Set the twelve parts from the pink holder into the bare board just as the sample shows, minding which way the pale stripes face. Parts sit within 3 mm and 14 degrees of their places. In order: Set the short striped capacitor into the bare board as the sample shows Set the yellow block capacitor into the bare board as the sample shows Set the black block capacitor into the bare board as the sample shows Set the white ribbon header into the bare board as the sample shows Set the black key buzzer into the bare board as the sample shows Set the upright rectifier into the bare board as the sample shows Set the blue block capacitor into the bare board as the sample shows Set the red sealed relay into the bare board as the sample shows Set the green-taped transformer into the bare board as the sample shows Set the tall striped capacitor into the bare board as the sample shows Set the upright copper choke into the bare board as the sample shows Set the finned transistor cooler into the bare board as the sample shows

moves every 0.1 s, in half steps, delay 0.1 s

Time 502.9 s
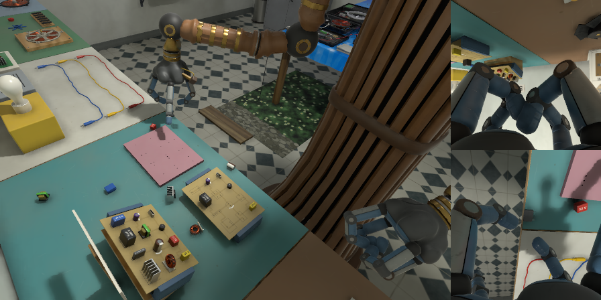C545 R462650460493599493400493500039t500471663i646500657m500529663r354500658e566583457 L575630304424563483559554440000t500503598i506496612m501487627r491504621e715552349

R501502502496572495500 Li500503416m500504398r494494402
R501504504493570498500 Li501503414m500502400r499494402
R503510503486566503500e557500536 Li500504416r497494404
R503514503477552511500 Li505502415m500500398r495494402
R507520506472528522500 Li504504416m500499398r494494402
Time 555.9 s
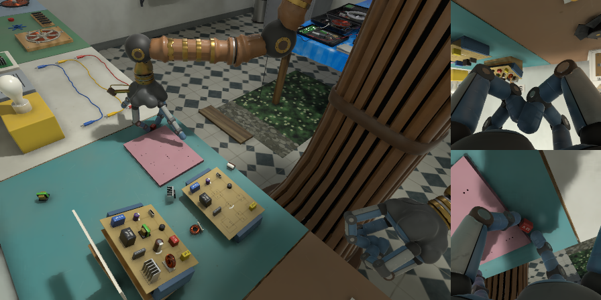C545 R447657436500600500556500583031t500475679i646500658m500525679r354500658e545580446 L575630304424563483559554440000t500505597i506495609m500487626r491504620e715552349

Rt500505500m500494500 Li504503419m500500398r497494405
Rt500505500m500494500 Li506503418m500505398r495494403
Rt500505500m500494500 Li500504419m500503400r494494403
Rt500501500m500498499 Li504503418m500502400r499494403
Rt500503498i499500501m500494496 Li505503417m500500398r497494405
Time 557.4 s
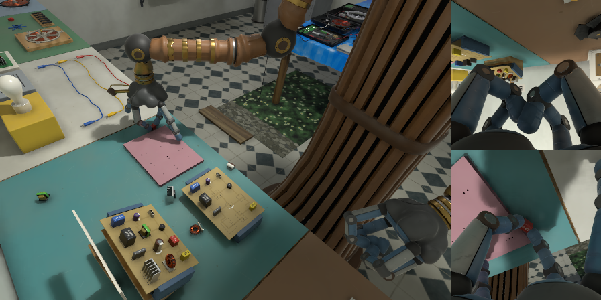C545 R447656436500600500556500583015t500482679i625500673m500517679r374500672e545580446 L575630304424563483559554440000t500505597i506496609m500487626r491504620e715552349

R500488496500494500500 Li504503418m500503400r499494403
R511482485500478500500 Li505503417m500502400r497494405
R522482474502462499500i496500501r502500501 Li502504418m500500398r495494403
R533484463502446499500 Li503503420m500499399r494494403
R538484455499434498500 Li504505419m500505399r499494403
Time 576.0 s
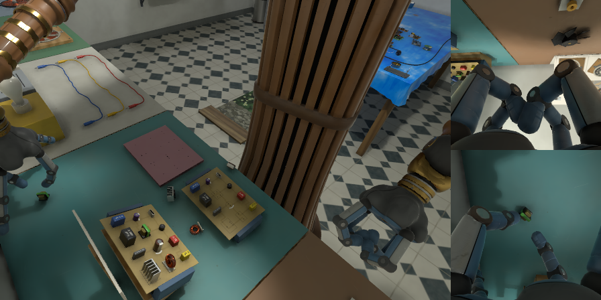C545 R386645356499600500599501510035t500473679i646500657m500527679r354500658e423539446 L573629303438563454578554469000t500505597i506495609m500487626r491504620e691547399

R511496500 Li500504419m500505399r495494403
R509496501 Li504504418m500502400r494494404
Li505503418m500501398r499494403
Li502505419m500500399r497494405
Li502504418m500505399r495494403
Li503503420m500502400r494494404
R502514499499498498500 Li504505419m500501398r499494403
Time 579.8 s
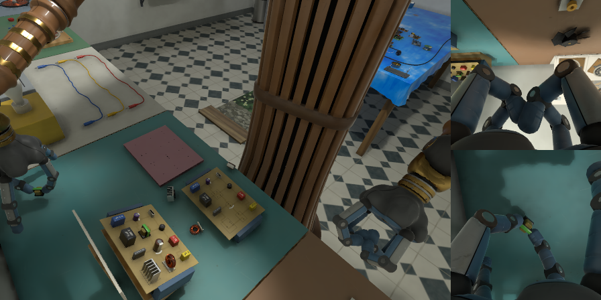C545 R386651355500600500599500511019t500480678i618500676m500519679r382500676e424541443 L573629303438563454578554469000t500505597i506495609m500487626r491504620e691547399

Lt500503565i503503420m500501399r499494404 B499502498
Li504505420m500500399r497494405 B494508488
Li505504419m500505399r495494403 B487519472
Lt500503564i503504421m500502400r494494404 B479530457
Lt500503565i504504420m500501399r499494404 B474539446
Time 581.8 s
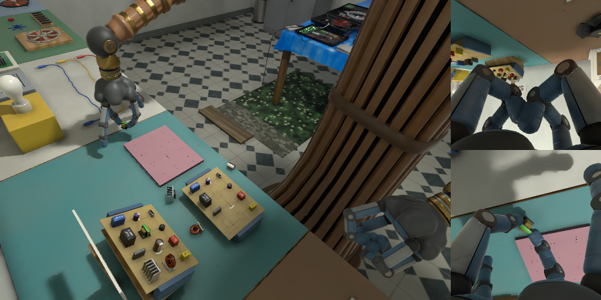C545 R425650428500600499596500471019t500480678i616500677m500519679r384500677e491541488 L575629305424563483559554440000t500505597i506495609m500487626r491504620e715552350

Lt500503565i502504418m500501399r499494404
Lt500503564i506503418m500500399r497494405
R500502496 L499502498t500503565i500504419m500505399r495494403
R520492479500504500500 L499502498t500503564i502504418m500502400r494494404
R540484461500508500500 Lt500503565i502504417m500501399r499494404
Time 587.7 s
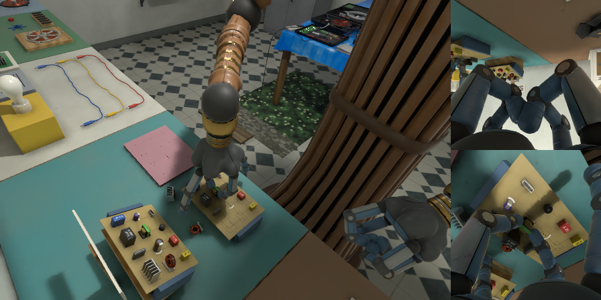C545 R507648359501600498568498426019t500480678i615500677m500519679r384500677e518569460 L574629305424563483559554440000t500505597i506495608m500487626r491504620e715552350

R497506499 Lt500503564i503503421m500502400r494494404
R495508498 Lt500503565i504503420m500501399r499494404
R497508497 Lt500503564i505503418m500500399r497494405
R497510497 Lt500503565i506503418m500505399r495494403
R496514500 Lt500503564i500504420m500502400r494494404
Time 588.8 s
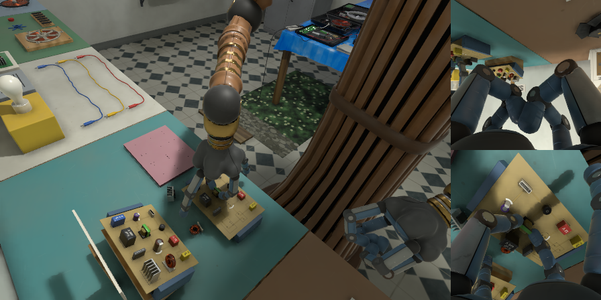C545 R508650359501600498567498426019t500480678i615500677m500519679r384500677e519569460 L574629305424563483559554440000t500505597i506495608m500487626r491504620e715552350

Rt500500499m500499500 Lt500503565m500505399r495494403
Rt500499500m500501500 Lt500503564i503504421m500502400r494494404
Rt500498500m500502500 Lt500503565i504504420m500501399r499494404
Rt500498500m500502499 Lt500503564i505504419m500500399r497494405
Rt500497500m500502500 Lt500503565i505503418m500505399r495494403
Rt500498500m500503500 Lt500503564i505504420m500502400r494494404
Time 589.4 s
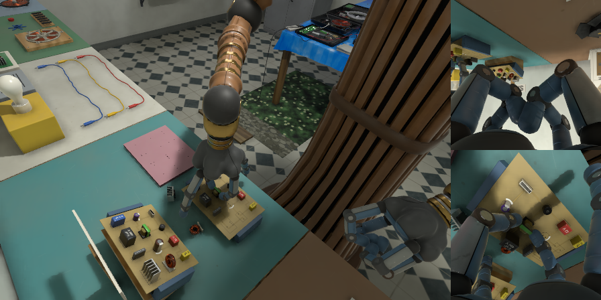C545 R508650359501600498567498426025t500477678i615500677m500522679r384500677e519569459 L574629305424563483559554440000t500506597i506495608m500487626r491504620e715552350

Ri506500497m500503500r494500497 Lt500503565i503504421m500501399r499494404
R497494497t500499500i516500491r483500491 Lt500503564i504504420m500500399r497494405
R497478497i517500491r478500486 Lt500503565i502504418m500505399r495494404
R496472500i516500490r481500487 Lt500503564i504505420m500502400r494494404
R496474500i514500490r487500490 Lt500503565m500501399r499494404
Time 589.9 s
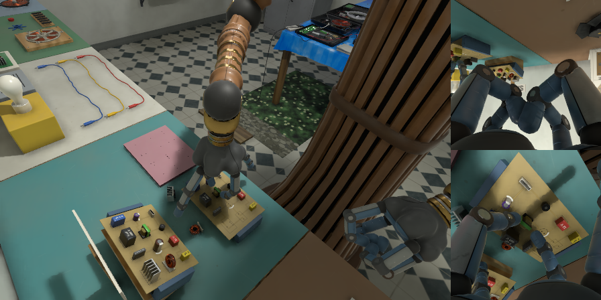C545 R508646359500600497567498426030t500475678i631500669m500525679r366500667e518569460 L574629305424563483559554440000t500506597i506495608m500487626r491504620e715552350

R496484500i512500491r492500493 Lt500503564i500504420m500500399r497494405
R495496498r495500496 Lt500503565i502504418m500505399r495494404
Ri504500497 Lt500503564m500502400r494494404
Lt500503565i504505420m500501399r499494404
Lt500503564i505505419m500500399r497494405
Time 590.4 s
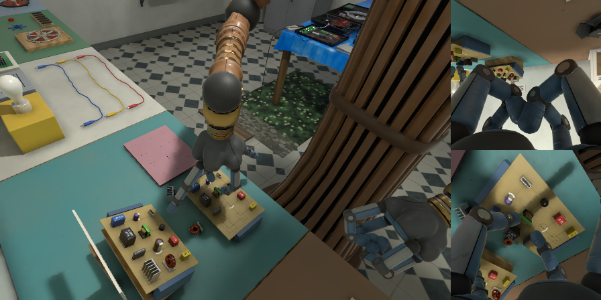C545 R508642359501600498567498426030t500475678i645500658m500525679r354500658e517568460 L574629305424563483559554440000t500505597i505495608m500487626r491504620e715552350

R497492499i501500499 Lt500503565i503504421m500505399r495494404
R497472499 Lt500503564i504504420m500502400r494494404
R496462500 Lt500503565i505504419m500501399r499494404
R497464497i502500498 Lt500503564i505503418m500500399r497494405
R495478498 Lt500503565i505504420m500505399r495494404
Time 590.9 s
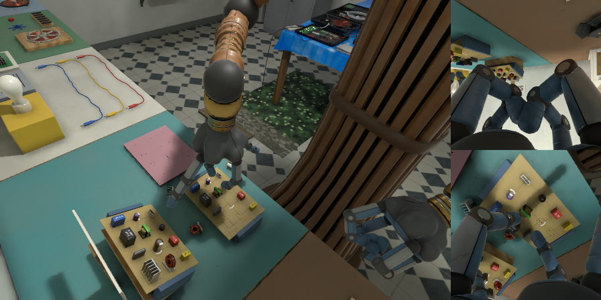C545 R508635359500600497567498426030t500475678i644500659m500525679r354500658e516568461 L574629305424563483559554440000t500506597i506495608m500487626r491504620e715552350

R495494498 Lt500503564i503504421m500502400r494494404
Lt500503565i504504420m500501399r499494404
Ri503500497 Lt500503564i502504418m500500399r497494405
Lt500503565i504505420m500505399r495494404
Lt500503564m500502400r494494404
R496502495 Lt500503565i500504420m500501399r499494404
R496498491498500501500 Lt500503564i502504418m500500399r497494405
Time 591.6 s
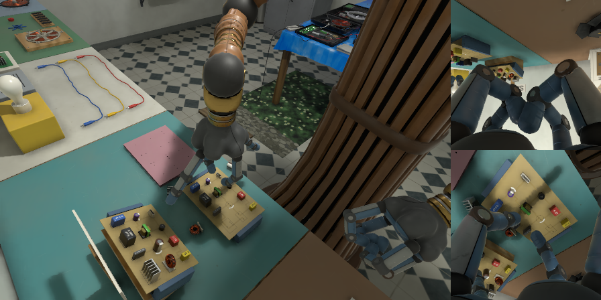C545 R508633359501600498567498426030t500475678i644500660m500525679r354500658e515567461 L574629305424563483559554440000t500506597i506495608m500487626r491504620e715552350

R494494485496502500500 Lt500503565m500505399r495494404
R495488481496504500500e520512514 Lt500503564i504505420m500502400r494494404
R492484475494504500500e523514508 Lt500503565i505505419m500501399r499494404
R493480471493504498500e522512506 Lt500503564i503504421m500500399r497494405
R493476466490504497500e526514505 Lt500503565i504504420m500505399r495494404
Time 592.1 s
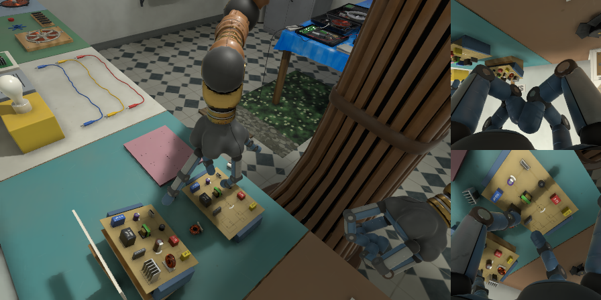C545 R507628353501600493565494424030t500475678i644500660m500525679r354500658e516568459 L574629305424563483559554440000t500505597i506495608m500487626r491504620e715552350

R492474464489506500500e529516504 Lt500503564i505504419m500502400r494494404
R491470465489508500500e530518501 Lt500503565i505503418m500501399r499494404
R489468466489508498500e534518500 Lt500503564i505505420m500500399r497494405
R488466464488510496500e540520497 Lt500503565i503504421m500505399r495494404
R488464464486510497500e544522498 Lt500503564i504504420m500502400r494494404
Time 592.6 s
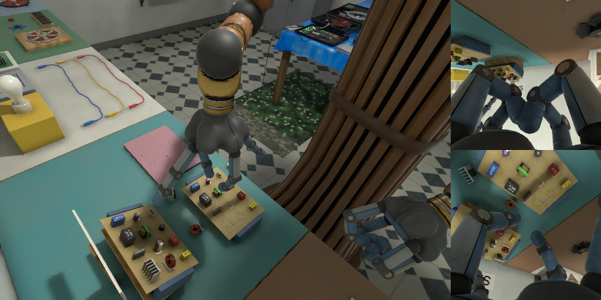C545 R506619343502598483559485421030t500475678i644500660m500525679r354500658e519570454 L574629305424563483559554440000t500506597i506495608m500487626r491504620e715552350

R487464466486512497500e551526497 Lt500503565i502504418m500501399r499494404
R485466472486512497500e554526496 Lt500503564i504505420m500500399r497494405
R484468476488514496500e559526496 Lt500503565i505505420m500505399r495494404
R484468481488514496500e564528494 Lt500503564i500504420m500502400r494494404
R482470486487516494500e567530495 Lt500503565i502504418m500501399r499494404
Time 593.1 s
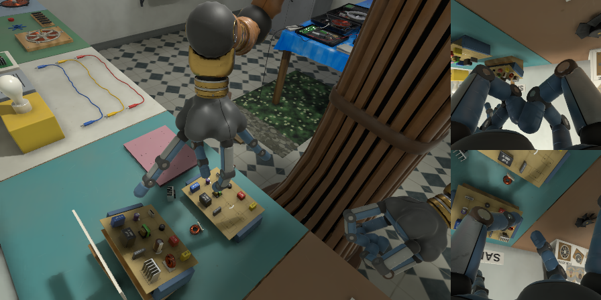C545 R503607335503595470548473417030t500475678i644500660m500525679r354500658e525572448 L574629305424563483559554440000t500506597i506495608m500487626r491504620e715552350

R482474492489516494500e571530496 Lt500503564m500500399r497494405
R480480499489516494500e574528497 Lt500503565i504505420m500505399r495494404
R479484506489518494500e577528500 Lt500503564i505505420m500502400r494494404
R479488512491520493500e577526500 Lt500503565i503504421m500501399r499494404
R479494519493520494500e577524500 Lt500503564i504504420m500500399r497494405
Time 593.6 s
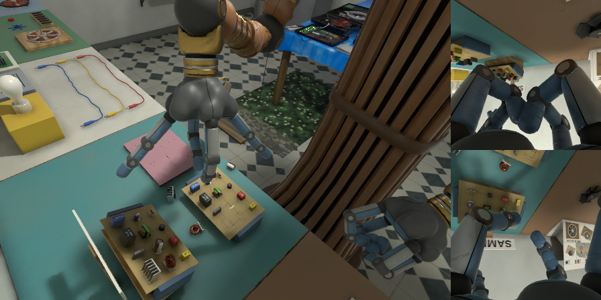C545 R498599334503591460531461414030t500475678i644500660m500525679r354500658e535576445 L574629305424563483559554440000t500506597i506495608m500487626r491504620e715552350

R478502526495520493500e578522502 Lt500503565i505504419m500505399r495494404
R476508533497520493500e579522505 Lt500503564i505503418m500502400r494494404
R474514544500520494500e579520510 Lt500503565i505505420m500501399r499494404
R472520556502518493500e579518514 Lt500503564i503504421m500500399r497494405
R470528565502518495500e576516520 Lt500503565i504504420m500505399r495494404
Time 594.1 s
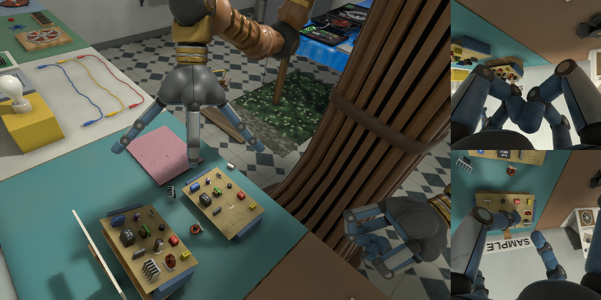C545 R492599344501590456511456411030t500475678i644500660m500525679r354500658e547580444 L574629305424563483559554440000t500506597i506495608m500487626r491504620e715552350

R472534576507518497500e576516524 Lt500503564i502504418m500502400r494494404
R472538588510518498500 Lt500503565i504505420m500501399r499494404
R473542596512516497500 Lt500503564i505505420m500500399r497494405
R476542604514514499500 Lt500503565i500504420m500505399r495494404
R482542608516514498500 Lt500503564i502504418m500502401r494494404
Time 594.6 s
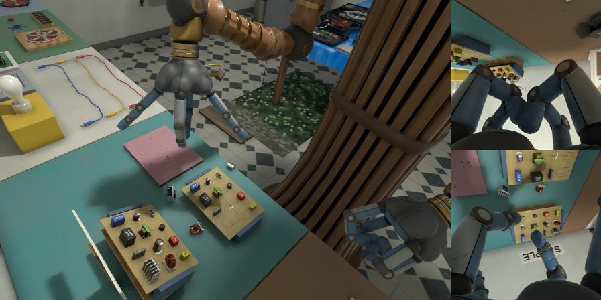C545 R485608369497593463495463407030t500475678i644500660m500525679r354500658e559582448 L574629305424563483559554440000t500506597i506495608m500487626r491504620e715552350

R487542610518514497500e568506531 Lt500503565m500501399r499494404
R491540609518512497500e564504533 Lt500503564i504505420m500500399r497494405
R494542623522512496500e567502538 Lt500503565i505505420m500505399r495494404
R498536615520512496500e562500538 Lt500503564i500504420m500502400r494494404
R501530601518510497500e559500535 Lt500503565i502504418m500501399r499494404
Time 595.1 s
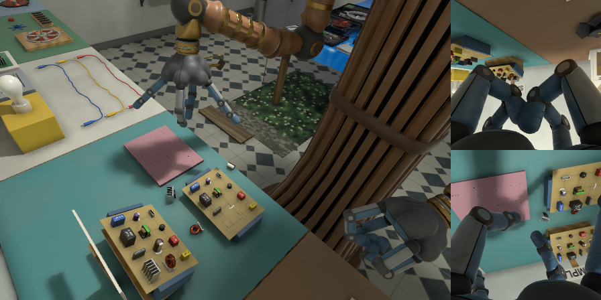C545 R483618400496597478482478404030t500475678i644500660m500525679r354500658e570583454 L574629305424563483559554440000t500506597i506495608m500487626r491504620e715552350

R504526593516510496500e557500536 Lt500503564m500500399r497494405
R506522588516508496500e554498535 Lt500503565i504505420m500505399r495494404
R506518581516508496500e552496533 Lt500503564i505505420m500502400r494494404
R507516572514506497500e550496534 Lt500503565i503504421m500501399r499494404
R508514564512506497500 Lt500503564i504504420m500500399r497494405
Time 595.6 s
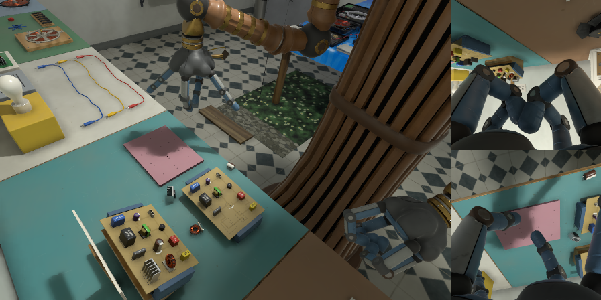C545 R486624426498600492474491404030t500475678i644500660m500525679r354500658e577583460 L574629305424563483559554440000t500506597i506495608m500487626r491504620e714552350

R506512554510504498500 Lt500503565i502504418m500505399r495494404
R504510543507504497500 Lt500503564i504505420m500502400r494494404
R504508533506504498500 Lt500503565i505505420m500501399r499494404
R502506523506502498500 Lt500503564i500504420m500500399r497494405
R499506513 Lt500503565i502504418m500505399r495494404
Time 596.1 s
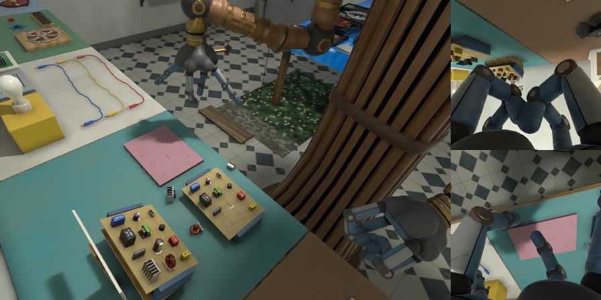C545 R488625439500600499470499405030t500475678i644500660m500525679r354500658e580583463 L574629305424563483559554440000t500506597i506495608m500487626r491504620e714553350

R498506505 Lt500503564m500502400r494494404
Lt500503565i504505420m500501399r499494404
Lt500503564i505505420m500500399r497494405
Lt500503565i500504420m500505399r495494404
R497504499500502500500t500501500i502500498m500499500 Lt500503564i502504418m500502401r494494404
R501504491500516500500t500502499m500496498 Lt500503565m500501399r499494404
R508504482500534500500t500500501m500499500 Lt500503564i504505420m500500399r497494405
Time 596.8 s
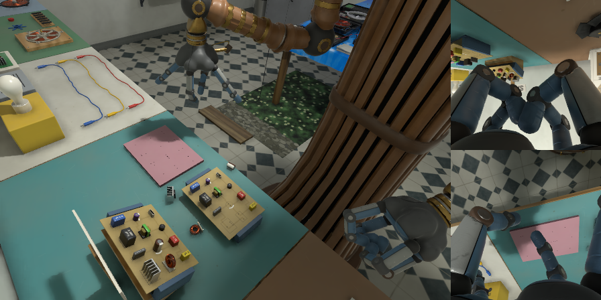C545 R488625441500600500469500405030t500475678i643500660m500525679r354500658e581583463 L574629305424563483559554440000t500506597i505495608m500487626r491504620e714553350

R513504473498552501500t500500501i504500496 Lt500503565i505505420m500505399r495494404
R519506467496564501500 Lt500503564i503504421m500502400r494494404
R522506463496570500500i505500496 Lt500503565i504504420m500501399r499494404
R520504462497572499500 Lt500503564i502504418m500500399r497494405
R519504460497574499500i503500497 Lt500503565i504505420m500505399r495494404
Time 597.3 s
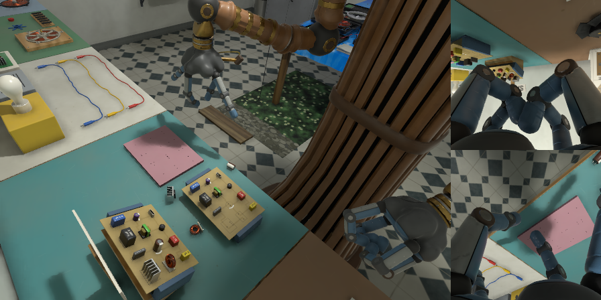C545 R493625433499600498426498433028t500476679i644500660m500524679r354500658e585583463 L574629305424563483559554440000t500506597i506495608m500487626r491504620e714553350

R520506462496574500500 Lt500503564i505505420m500502400r494494404
R521506462495572498500 Lt500503565i500504420m500501399r499494404
R521504462495572498500 Lt500503564i502504418m500500399r497494405
R520504462495572498500 Lt500503565m500505399r495494404
R520506462495572498500 Lt500503564i504505420m500502400r494494404
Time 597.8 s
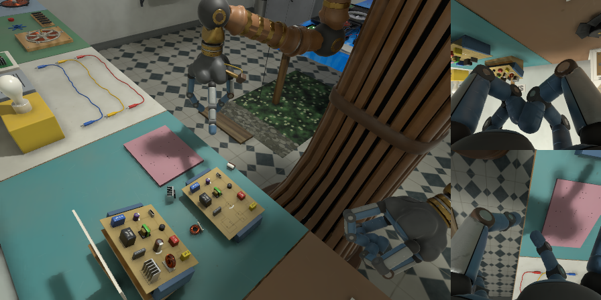C545 R500625422498600497400498498028t500476679i646500657m500524679r354500658e589582461 L574629305424563483559554440000t500506597i505495608m500487626r491504620e714553350

R521506462495572498500 Lt500503565i505505420m500501399r499494404
R521506462495572498500 Lt500503564i503504421m500500399r497494405
R521510462494574496500 Lt500503565i504504420m500505399r495494404
R521516462492572497500 Lt500503564i502504418m500502401r494494404
R520522462494570496500e560486511 Lt500503565i504505420m500501399r499494404
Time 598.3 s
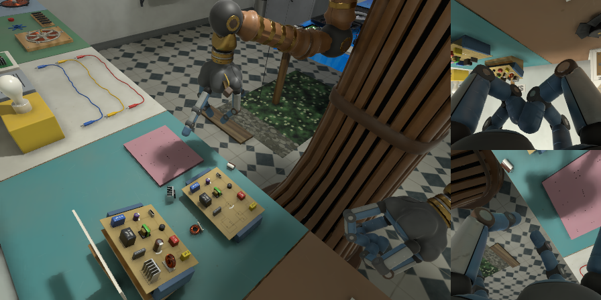C545 R506626412497600494423501564028t500476679i647500657m500524679r354500658e594581458 L574629305424563483559554440000t500506597i506495608m500487626r491504620e714553350

R520528464494570496500e555488519 Lt500503564i505505420m500500399r497494405
R520536464494570496500e557486519 Lt500503565i500504420m500505399r495494404
R520544464494568496500e556486521 Lt500503564i502504418m500502401r494494404
R520550462494568496500e552486523 Lt500503565m500501399r499494404
R520556462492568497500e552486523 Lt500503564i505503419m500500399r497494405
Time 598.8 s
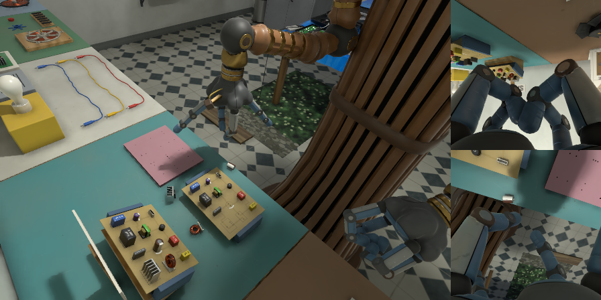C545 R513634401495600492481507598028t500476679i647500657m500524679r354500658e598581459 L574629305424563483559554440000t500506597i505495608m500487626r491504620e714553350

R519554467492562497500e551486521 Lt500503565i506503418m500505399r495494404
R517548472494554496500e548486520 Lt500503564i500504420m500502401r494494404
R513538478494542496500e547486516 Lt500503565i503503421m500501399r499494404
R508528482495532498500e543488517 Lt500503564i504503420m500500399r497494405
R505518490497518499500e540490521 Lt500503565i505503419m500505399r495494404
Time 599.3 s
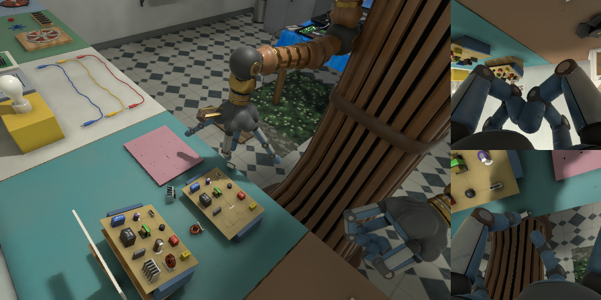C545 R518646393494599490536511593028t500476679i647500657m500524679r354500658e599580460 L574629305424563483559554440000t500506597i505495608m500487626r491504620e714553350

R500510496 Lt500503564i504504420m500502401r494494404
Lt500503565i502504419m500500399r499494404
Lt500503564i503503421r497494405
Lt500503565i502504418m500505399r495494404
Lt500503564i506503418m500502401r494494404
Lt500503565i502504419m500501399r499494404
R498504501 Lt500503564i503505418m500500399r497494405
Lt500503565i504503420m500505399r495494404
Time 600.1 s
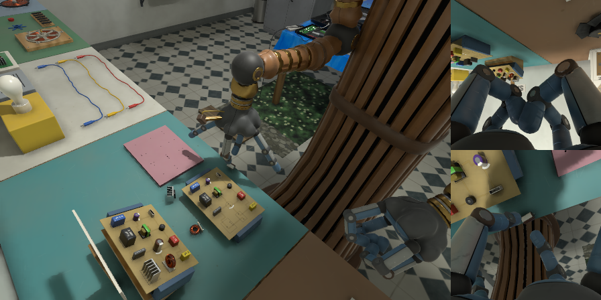C545 R519648392494599490543512589028t500476679i647500657m500524679r354500658e599580461 L574629305424563483559554440000t500506597i505495608m500487626r491504620e714553350

Lt500503564i505503419m500502401r494494404
Lt500503565i502505420m500500399r499494404
Lt500503564i502504419r497494405
R499512498 Lt500503565i504504421m500505399r495494404
R500534500499500498500 Lt500503564i505504419m500502401r494494404
R501552502 Lt500503565m500501399r499494404
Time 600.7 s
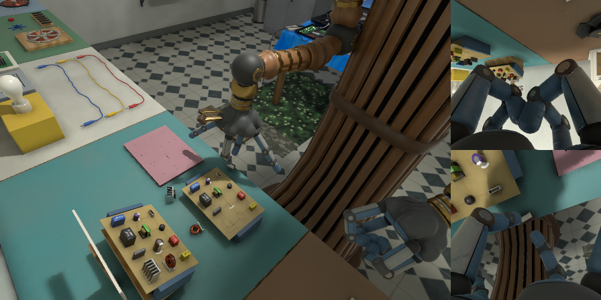C545 R519649392494599490543512589028t500476679i647500657m500524679r354500658e600580461 L574629305424563483559554440000t500506597i506495608m500487626r491504620e714553350

R500550500497500499500 Lt500503564i505505420m500500399r497494406
R499538498 Lt500503565i503504421m500505399r495494404
R497522499 Lt500503564i504504421m500502401r494494404
Lt500503565i505504419m500501399r499494404
Lt500503564i501504421m500499399r497494406
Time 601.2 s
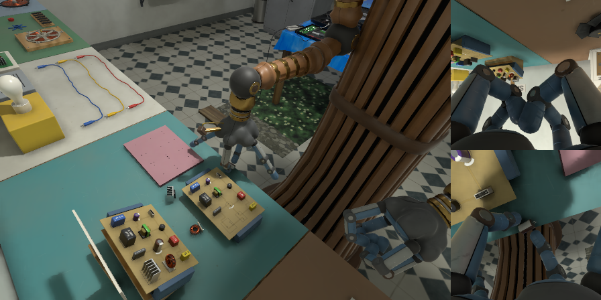C545 R519658392495599489544512589028t500476679i647500657m500524679r354500658e599580461 L574629305424563483559554440000t500506597i506495608m500487626r491504620e714553350

Lt500503565i504504419m500505399r495494404
Rt500504500m500496500 Lt500503564i505504419m500502401r494494404
Rt500506500m500495500 Lt500503565i502505420m500501399r499494404
Rt500506500m500495500 Lt500503564i504504420m500500399r497494406
Rt500506500m500495500 Lt500503565i503504421m500505399r495494404
Rt500506500m500495500 Lt500503564i503505421m500502401r494494404
Rt500506500m500495500 Lt500503565i501503419m500500399r499494404
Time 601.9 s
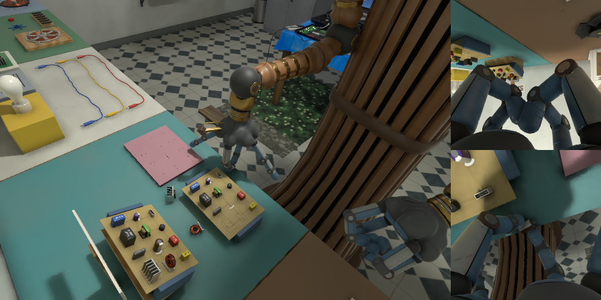C545 R519658392495599489544513589016t500483679i647500657m500519679r354500658e600580461 L574629305424563483559554440000t500506597i506495608m500487626r491504620e714553350

Rt500502498i499500501m500496498 Lt500503564i503505418r497494406
Rt500504496i496500504m500491494r502500502 Lt500503565i500504420m500505399r495494404
Rt500507495i493500506m500487492r506500505 Lt500503564i502504418m500502401r494494404
Rt500508495i493500506r508500507 Lt500503565i505503418m500501399r499494404
Ri492500506m499490494r508500506 Lt500503564i501504421m500500399r497494405
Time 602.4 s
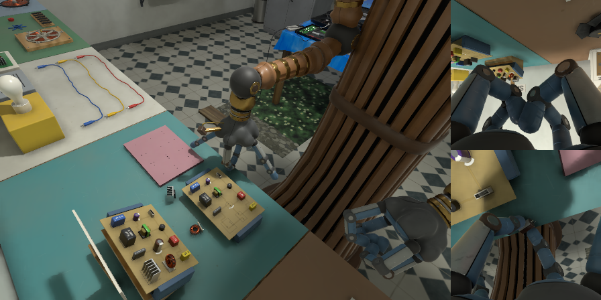C545 R519658392495599489544512589011t500485679i643500660m501516678r357500660e600580461 L574629305424563483559554440000t500506597i505495608m500487626r491504620e714553350

Rt500508496i492500506r508500506 Lt500503565i504504419m500505399r495494404
Ri492500506r508500506 Lt500503564i505504419m500502401r494494404
Ri492500505r508500505 Lt500503565i502505420m500500399r499494404
Ri492500505r507500505 Lt500503564i505504420r497494406
R498502501i492500505 Lt500503565i503504421m500505399r495494404
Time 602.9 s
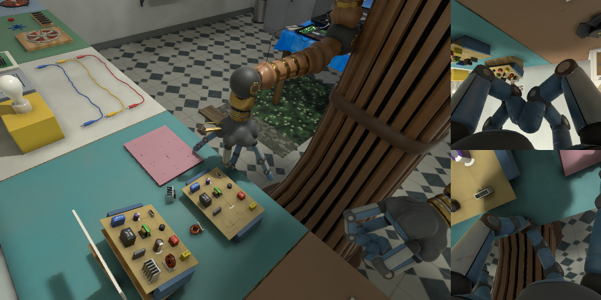C545 R519658392495599489544513589011t500486679i631500669m501516678r369500670e600580461 L574629305424563483559554440000t500506597i505495608m500487626r491504620e714553350

R498496501i492500504r504500502 Lt500503564i503505421m500502401r494494404
R493490505500498500500r499500499 Lt500503565i501503419m500501399r499494404
R479486519502488499500i496500502r498500499 Lt500503564i503505418m500500399r497494406
R461488539502476499500i495500502r502500501 Lt500503565i504505421m500505399r495494404
R442496559502464499500r503500501 Lt500503564i506503419m500502401r494494404
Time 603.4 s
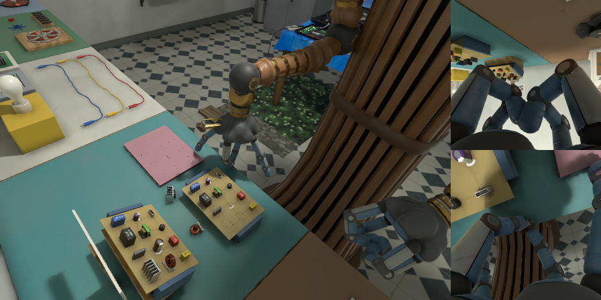C545 R518655394495599489540512591011t500486679i620500675m501516678r372500672e599580461 L574629305424563483559554440000t500506597i505495608m500487626r491504620e714553350

R428504575501456497500r501500500 Lt500503565i500504420m500501399r499494404
R422506582502452499500r503500501 Lt500503564i503505419m500499399r497494406
R421506584504452499500r505500503 Lt500503565i501505420m500504399r495494404
R421504584502450499500 Lt500503564i502505419m500502401r494494404
R421504584502450499500r505500502 Lt500503565i503505418m500501399r499494404
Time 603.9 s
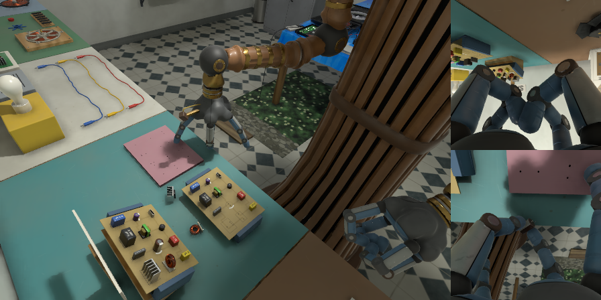C545 R499654414500599490500510599011t500486679i616500677m501516678r378500674e589582461 L574629305424563483559554440000t500506597i505495608m500487626r491504619e714553350

R421506584502450499500r502500500 Lt500503564i502505421m500500399r497494406
R419506585500450500500r501500500 Lt500503565i502505420m500505399r495494404
R419504585500452500500r502500501 Lt500503564i503505418m500502401r494494404
R421504584500452500500 Lt500503565i502505421m500501399r499494404
R426506580500452500500 Lt500503564i502505420m501500399r497494406
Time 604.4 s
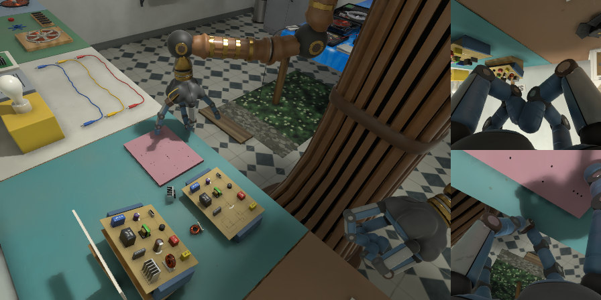C545 R478654438506599490453511588011t500486679i616500677m501516678r382500676e572583457 L574629305424563483559554440000t500506597i505495608m500487626r491504619e714553350

R430506574500456500500 Lt500503565i503505418m500505399r495494404
R439508563500464500500 Lt500503564i502505421m500502401r494494404
R452514549500472500500 Lt500503565i502505420m501501399r499494404
R472522528502484499500 Lt500503564i503505418m501500399r497494406
R487524511503494501500 Lt500503565i502505421m501505399r495494404
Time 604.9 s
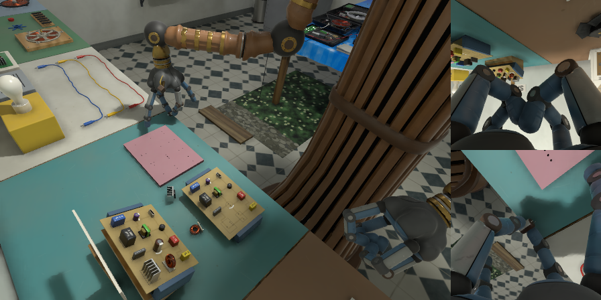C545 R461656457510599491423513563010t500486679i616500677m501516678r384500677e553582454 L574629305424563483559554440000t500506597i505495608m500487626r491504619e715553350

R494516502 Lt500503564i502505420m501502401r494494404
R497508499 Lt500503565i503505418m501501399r499494404
Lt500503564i504503420m501500399r497494406
Lt500503565i505504419m501505399r495494404
Rt500505497m499493497 Lt500503564i505505419m501502401r494494404
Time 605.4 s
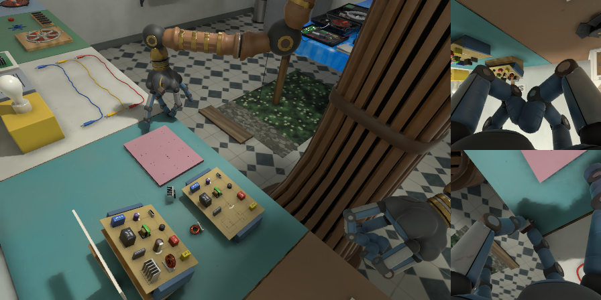C545 R459658459510599492422512561010t500486679i616500677m501516678r384500677e551581454 L574629305424563483559554440000t500506597i505495608m500487626r491504619e715553350

Rt500501499m500498499 Lt500503565i504503420m501500399r499494404
Rt500499500m500501500 Lt500503564i505504419r497494406
Rt500499500m500501500 Lt500503565i505505419m501505399r495494404
Rt500498500m500502500 Lt500503564i504503421m501502401r500494404
Rt500497500m500503500 Lt500503565i506503419m501500399r497494406
